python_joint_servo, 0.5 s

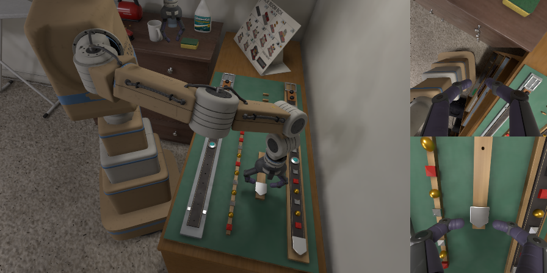R joints 92 47 -115 55 -70 14 129, 438 -507 51, 0 1 -100, 87 -49 0, 47, tips 0 -32 130, 0 31 131. L joints 128 35 -114 130 -69 22 3, 308 235 213, 0 0 -100, 100 1 0, 25, tips 0 21 146, 0 -20 147. Torso joints 513. Base. Camera 102 -813 757, 23 61 -76, 95 -31 4
right.servo_j([1.599, 0.828, -2.003, 0.953, -1.216, 0.252, 2.250])
right.gripper.move(0.047)
right.move_thumb(0.000, -0.032, 0.130)
right.move_index(0.000, 0.031, 0.131)
left.servo_j([2.237, 0.604, -1.996, 2.266, -1.207, 0.376, 0.054])
left.gripper.move(0.025)
left.move_thumb(0.000, 0.021, 0.146)
left.move_index(0.000, -0.020, 0.147)
torso.move(0.513)
base.move(0.000, 0.000, 0.000)

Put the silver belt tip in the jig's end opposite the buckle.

right.servo_j([1.597, 0.824, -2.005, 0.940, -1.214, 0.251, 2.246])
right.move_index(0.000, 0.032, 0.131)
